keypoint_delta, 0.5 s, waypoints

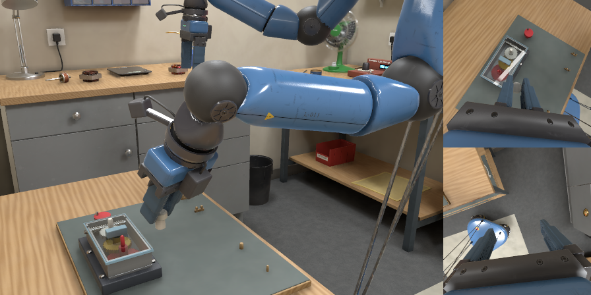R -83 160 1188, -8 100 0, -36 -3 93, 94. L -98 288 581, -40 85 34, 64 0 77, 20. Base. Camera 400, 0 31 95, 100 1 0

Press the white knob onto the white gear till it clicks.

R500500501500500499500500499 L422498535487500486513500518 B500500500
